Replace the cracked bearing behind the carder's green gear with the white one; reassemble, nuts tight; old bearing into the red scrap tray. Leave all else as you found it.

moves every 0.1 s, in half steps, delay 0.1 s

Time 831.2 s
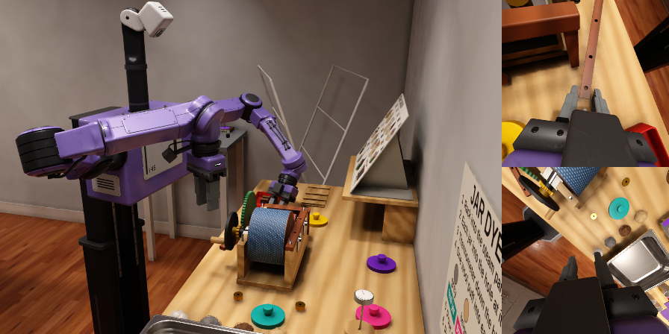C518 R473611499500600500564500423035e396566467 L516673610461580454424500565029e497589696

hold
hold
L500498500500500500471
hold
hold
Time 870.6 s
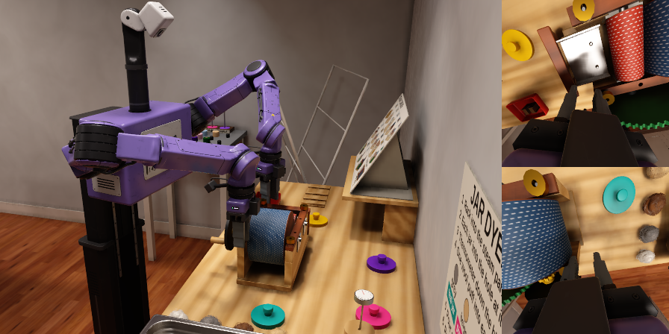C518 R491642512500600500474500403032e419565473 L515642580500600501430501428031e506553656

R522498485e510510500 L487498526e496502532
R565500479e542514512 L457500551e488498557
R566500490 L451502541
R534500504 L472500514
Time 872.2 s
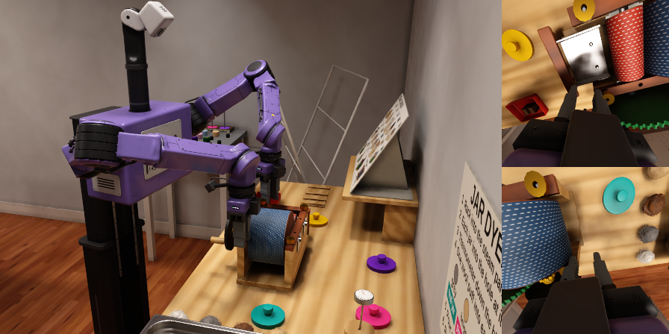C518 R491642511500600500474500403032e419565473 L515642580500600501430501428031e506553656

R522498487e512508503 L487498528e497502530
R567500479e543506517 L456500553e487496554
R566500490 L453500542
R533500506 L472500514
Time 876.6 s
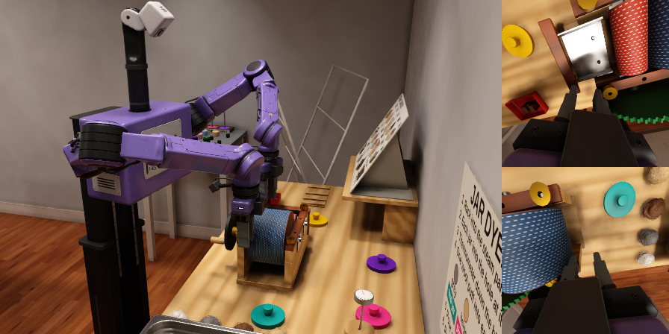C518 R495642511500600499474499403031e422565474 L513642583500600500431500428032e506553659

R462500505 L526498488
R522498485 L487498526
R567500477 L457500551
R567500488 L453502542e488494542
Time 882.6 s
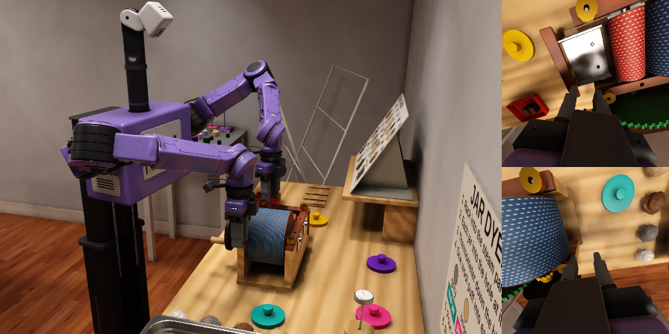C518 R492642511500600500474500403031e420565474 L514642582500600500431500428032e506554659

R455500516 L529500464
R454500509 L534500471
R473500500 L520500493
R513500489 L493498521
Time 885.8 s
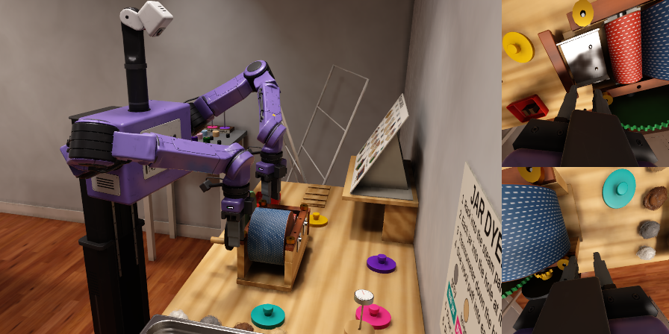C518 R490642512500600500474500403031e419564473 L515642580500600500431500428032e507554657

hold
hold
hold
L507500498
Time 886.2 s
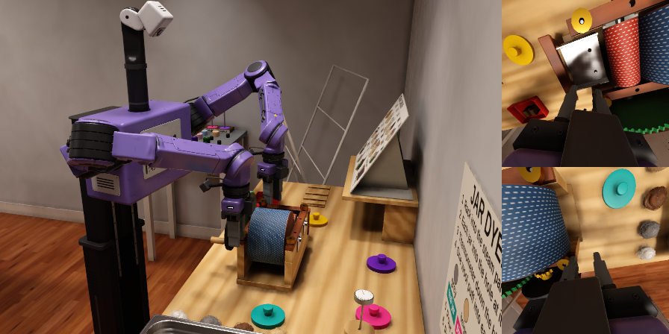C518 R490642512500600500474500403031e419564473 L516642579500600501430501428032e507554656

L510500502
L499500514
L481500526
L474500520
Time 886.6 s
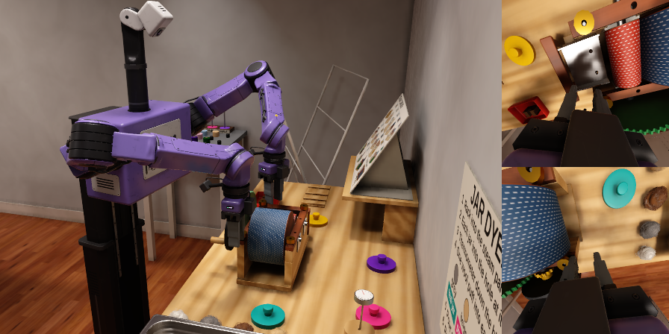C518 R490642512500600500474500403031e419564473 L516642580500600500431500428032e507554656

L485500502
L510500478e507506479
L531500464e512512466
L534500471
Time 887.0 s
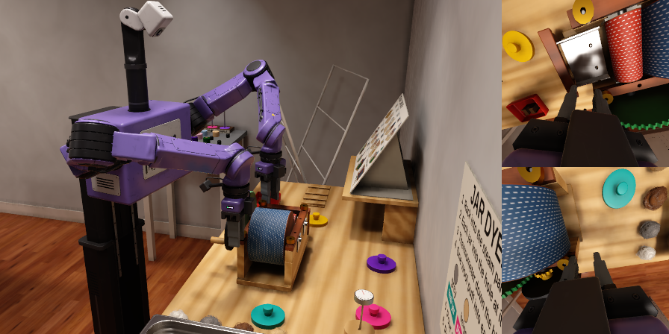C518 R490642512500600500474500403031e419564473 L515642580500600501430501428031e506553657

L523500489
L493500521
L470500540
L464500530
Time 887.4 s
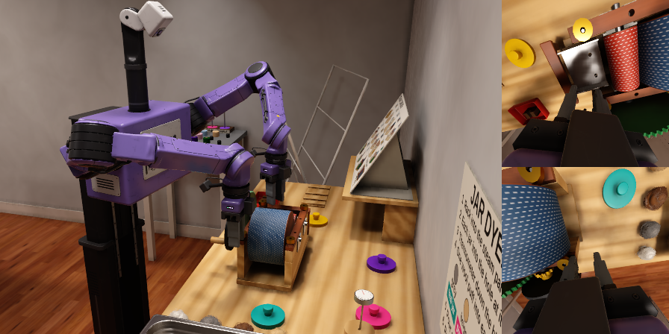C518 R490642512500600500474500403031e419564473 L517642579500600500431500428032e507554655

L477500509
L501500488
L516500477e507508479
L517500482
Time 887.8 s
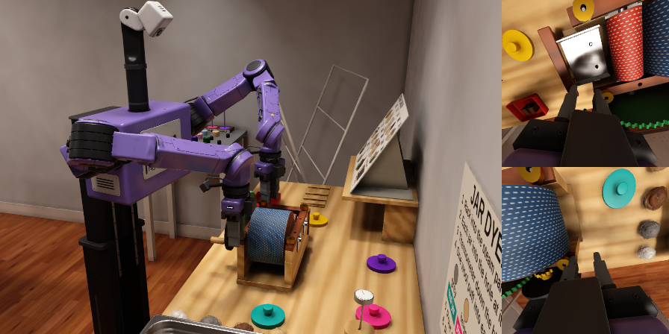C518 R490642512500600500474500403031e419564473 L514642581500600501431501428031e506553658

L510500486
hold
hold
L509500498
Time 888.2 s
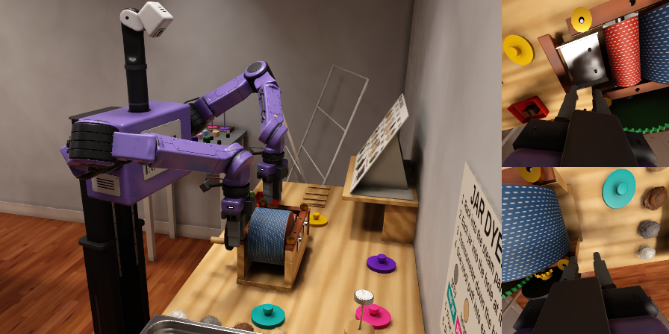C518 R490642512500600499474499403031e419565473 L516642579500600501430501428031e507554656

L512500501
L499500514
L479500526
L474500520
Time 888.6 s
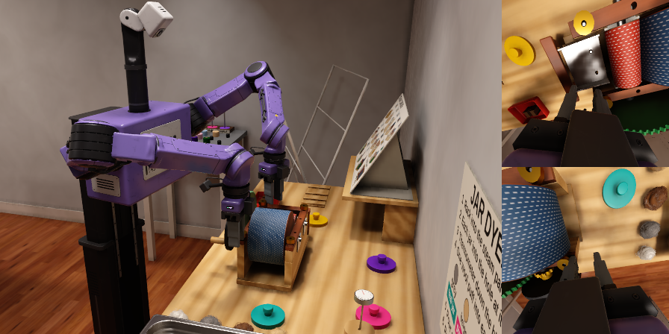C518 R490642512500600500474500403031e419564473 L516642580500600500430500428032e507554656

L484500504
L511500480
L531500464e512510466
L536500470
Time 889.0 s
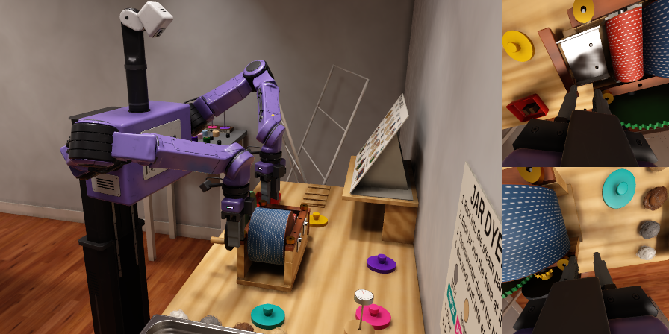C518 R490642512500600500474500403031e419565473 L515642580500600501430501428032e506553658

L523500489
L493500519
L470500538
L464500530
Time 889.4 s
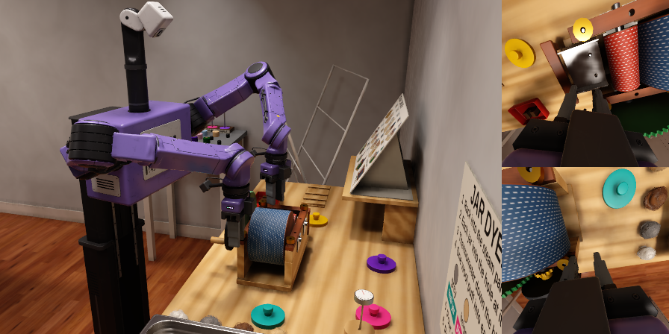C518 R490642512500600500474500403031e419564473 L517642579500600500431500428032e507555655

L477500511
L501500488
L516500477
L517500480
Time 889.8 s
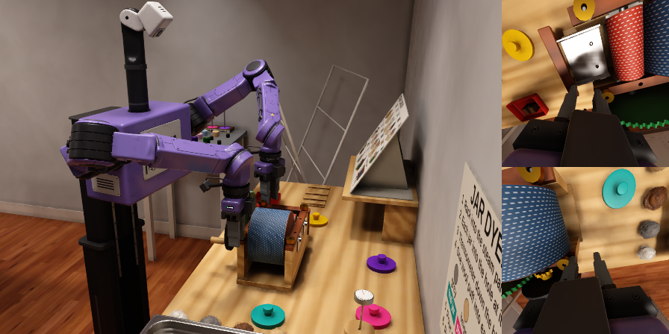C518 R490642512500600500474500403031e419564473 L514642581500600501430501428031e506553658

hold
hold
hold
L509500496e505508503
L513500499
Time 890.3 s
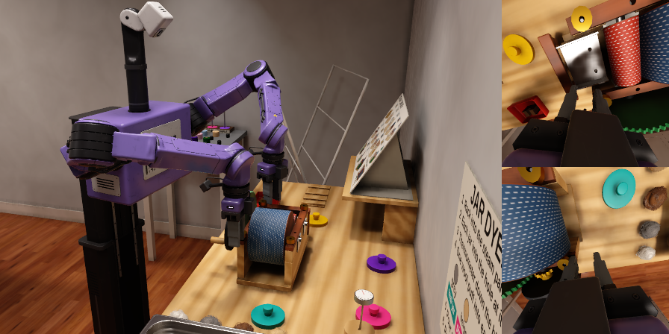C518 R490642512500600499474499403031e419564473 L516642580500600501430501428032e506553656

L499500512
L481500526
L474498520
L484500504
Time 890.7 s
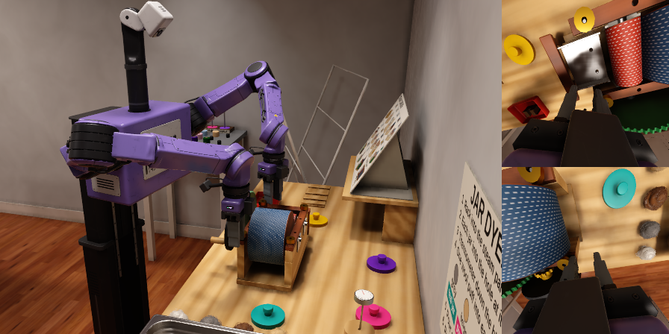C518 R490642512500600500474500403031e419564473 L516642581500600500430500428032e507554658

L509500480
L531500464
L536500470
L524500487e508510494
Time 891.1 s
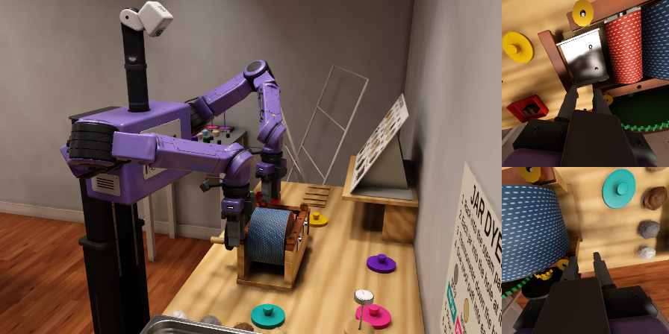C518 R490642512500600499474499403031e419564473 L516642580500600500430500428032e507554656

L493500519e499506522
L470498540e492500539
L465500533e490494531
R499498504 L477500509
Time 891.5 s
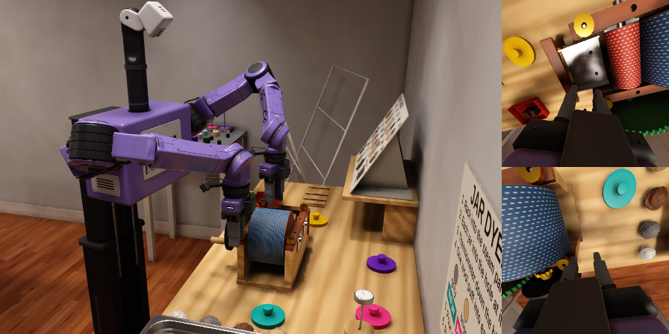C518 R490642512500600500474500403031e419564473 L516642580500600500431500428032e507554657

L501500488
L516500477
L517500480
hold
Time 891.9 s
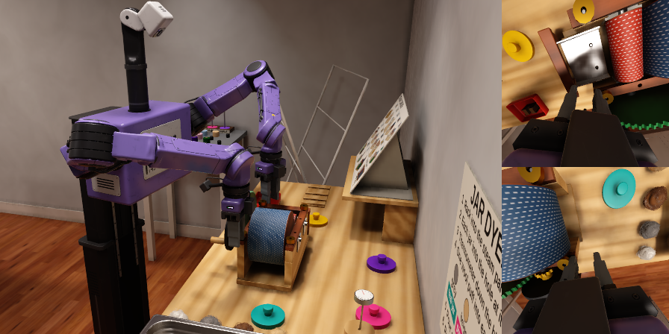C518 R490642512500600499474499403031e419564473 L515642580500600501430501428032e507554656

hold
hold
L507500498
L510500500
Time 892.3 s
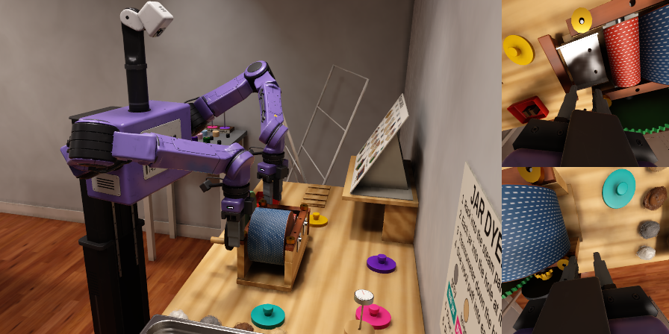C518 R490642512500600499474499403031e419564473 L516642579500600501430501428032e507554656

L497500514
L479500528
L474498522
L484498504
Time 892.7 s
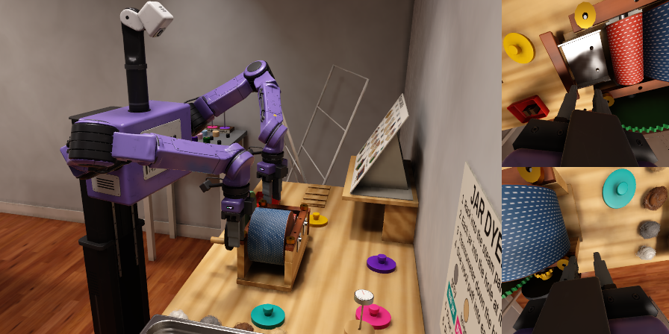C518 R490642512500600500474500403031e419564473 L515642582500600500431500428032e506554658

L510500478e507506479
L531500464e512512466
L534500471
L523500489
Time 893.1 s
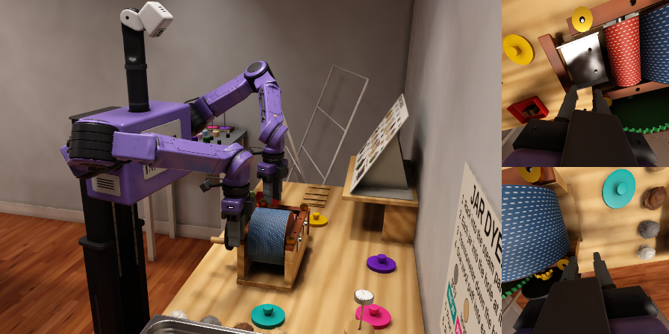C518 R490642512500600499474499403031e419564473 L517642579500600500431500428032e507554656

L493500519
L470498540
L464498530
L477500511
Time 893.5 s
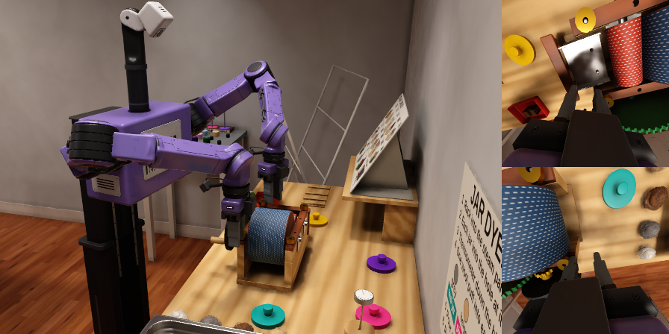C518 R490642512500600500474500403031e419564473 L515642581500600500431500428032e506554657

L499500487
L515500479e509508480
L517500480
hold
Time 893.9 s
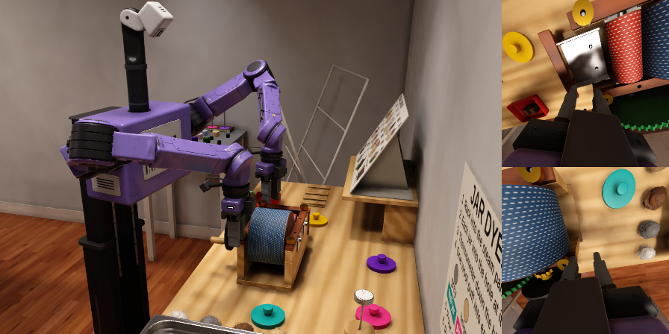C518 R490642512500600499474499403031e419564473 L515642580500600501430501428032e506553657

hold
hold
R492498500 L506500499
R484494496 L512494501
R485470494 L512470503
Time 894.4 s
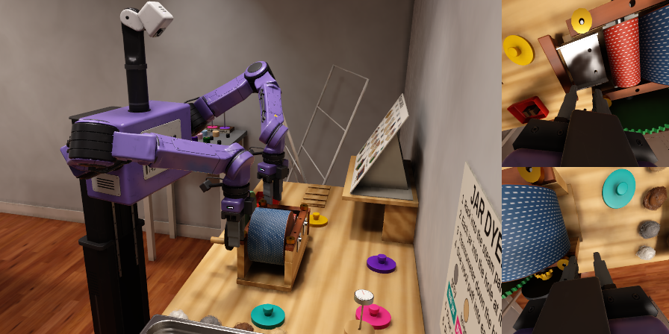C518 R489642512500600500474500403031e418564473 L516642579500600501430500428032e507554656

R491446496500498500500 L505446503500494500500
R503450513500480500500e499488504 L489450493500468500500
R511472531500460500500 L474472481500440500500e479462478
R518492546500446500500 L464492471500418500500e477460461
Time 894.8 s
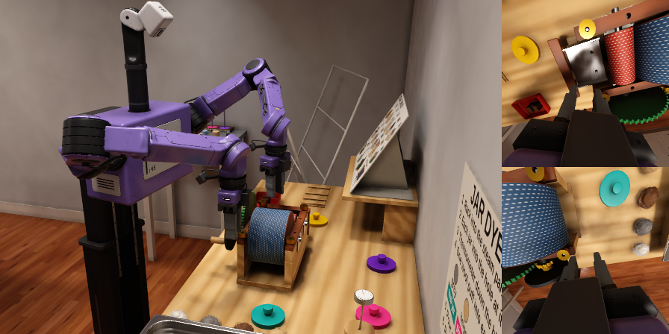C518 R488634513500600500480500402032e417562473 L517634579500600500439500421032e504549655

R520500544500440500500 L463500468500412500500e474460454
R517512533500440500500 L470510478500410500500e473462458
R510524519500442500500 L482522489500414500500e478470464
R504536509500460500500 L490536498500440500500e490486473
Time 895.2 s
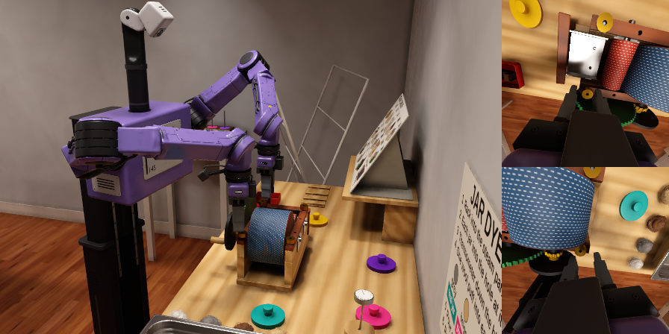C518 R491635519500600500512500401032e421564475 L511635574500600500480500402032e500544649

R501540502 L498542500500470500500e503502480
R500532500 L500532500
R500520500 L500518500
L500506500
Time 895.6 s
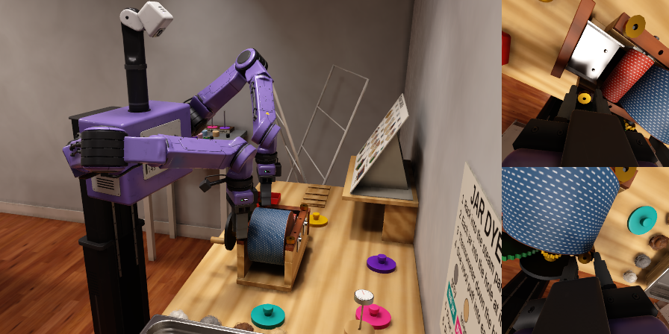C518 R492641520500600500529500404032e424568474 L510641574500600501507501400032e500543645

R500500502500500498468 L500502502498500500468
hold
R500500500
L500500500500500500500
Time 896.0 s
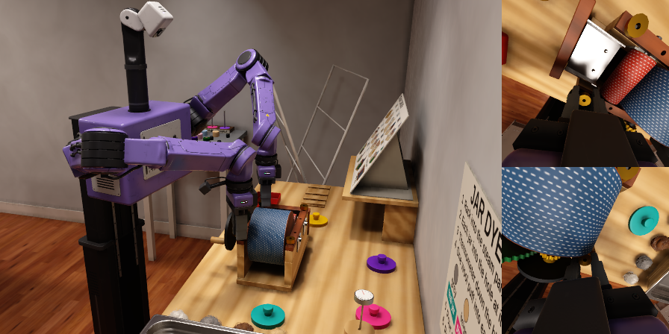C518 R491642520500600500529500404023e424568474 L510642574500600500507500400024e500543645

R500500500500504500500 L500500500500504500500
R500500500500518500500 L500500500500518500500
R500500502500534500500 L500500498500534500500
R500500502500540500500 L500500498500540500500
R500500502500538500500 L500500498500538500500
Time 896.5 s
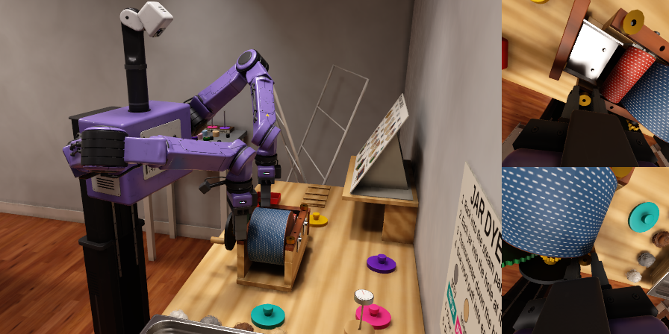C518 R491642520500600500517500401023e424567475 L510642574500600500496500400024e501544646

R500500502500526500500 L500500500500526500500
hold
hold
hold
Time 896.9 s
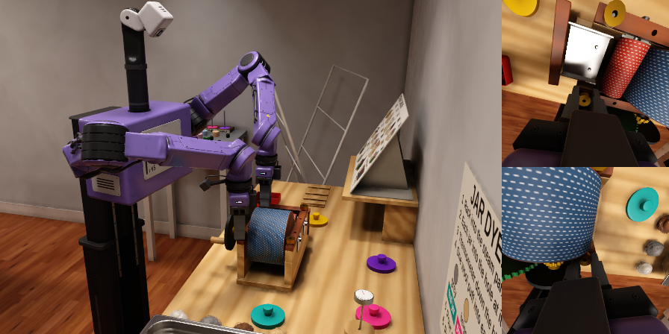C518 R491642521501600500504500400023e424565475 L510642573500600500482500402023e502545646

hold
R500500502500524500500 L498500500500524500500e511514507
R500500502500544500500e503492505 L498500500500548500500
R501500504500554500500 L499500498500558500500
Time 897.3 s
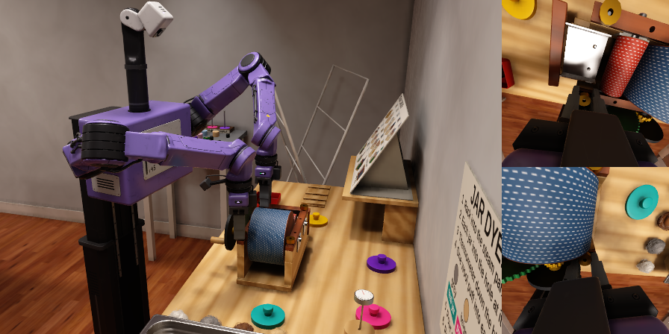C518 R491642521501600500497500400023e424565476 L510642573500600500475500403023e502546646

R501500502500548500500 L498500500500550500500
R501500502500534500500 L498500500500532500500
hold
L500500502
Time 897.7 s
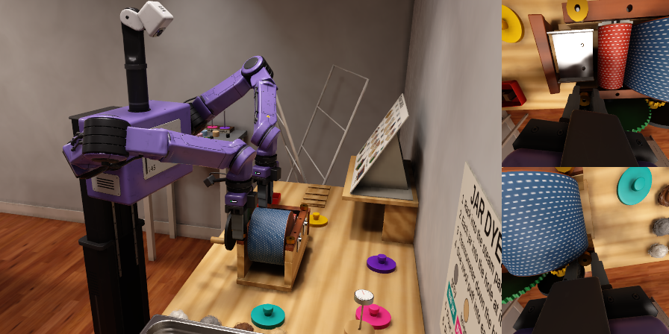C518 R491642521501600500473500404024e424563477 L510642573500600500450500413022e505549648

hold
hold
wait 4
R500500500500510500500 L500500502502510500500
R500500502500518500500 L500500502502520500500
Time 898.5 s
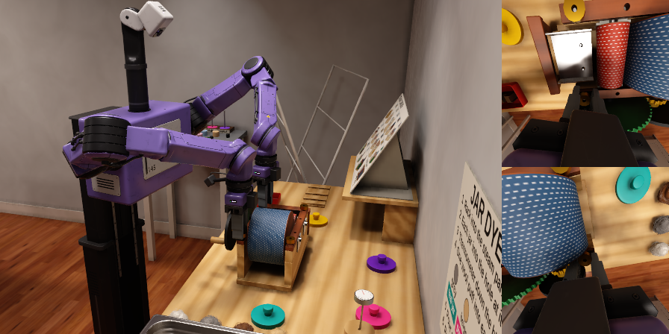C518 R492642521501600500471500404024e424562477 L510642573500600499449500414022e505549648

R500500502500522500500 L500500502502524500500e507512504
R500500502500520500500 L500500502500522500500
R500500500500514500500 L500500502500516500500
hold
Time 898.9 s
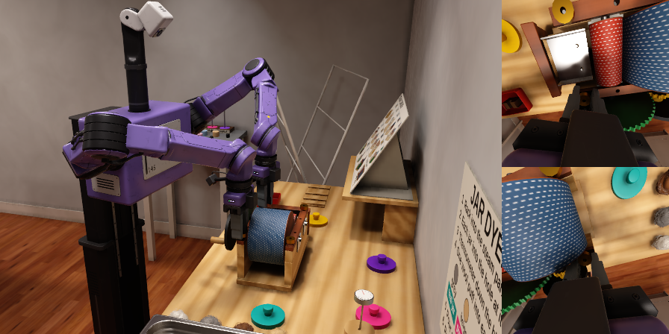C518 R491642521501600500462500408024e424561478 L510642572500600500440500420022e506551648

hold
R500500500
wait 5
L500500500500500500500
hold
hold
hold
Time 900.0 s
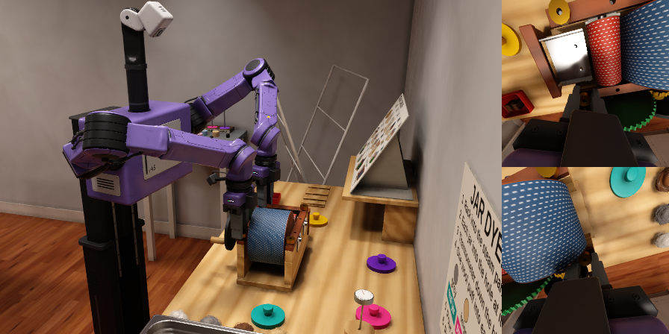C518 R491642522501600500460500408024e424561478 L510642572500600500438500422022e506551648

R500500500500502500510 L500500500500500500510
R500500500500502500508
hold
hold
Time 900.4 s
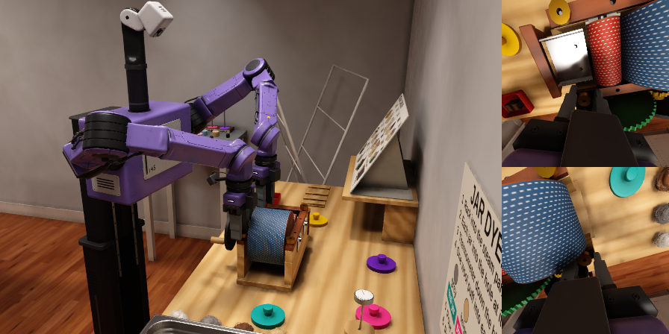C518 R491642521501600500459500409032e424561478 L510642572500600500438500422032e506551648

R500498500500484500500 L500500502500484500500
R499498496500440500500 L501500506500444500500
R499500494500398500500e497536481 L502500509500402500500e475462486
R500500492500372500500 L502498509500376500500e466454479
